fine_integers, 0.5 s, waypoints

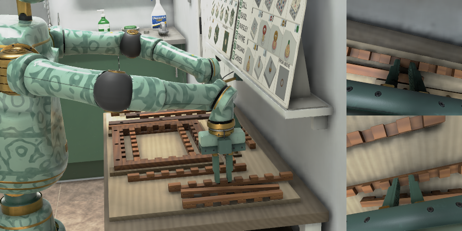R 566 -332 38, 0 0 -100, 100 0 0, 20. L 699 93 39, 44 -1 -90, -1 -100 0, 20. Base. Camera 300 -1679 606, 10 95 -28, 99 -12 -5
56578,-33157,3804,22174,22209,50,1968,69923,9295,3858,30571,-179,7003,1955,0,0,0

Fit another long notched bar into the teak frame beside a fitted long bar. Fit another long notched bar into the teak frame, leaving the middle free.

55494,-29251,8363,19945,24191,157,0,64870,8208,8572,30565,-192,7024,0,26,-4,-4
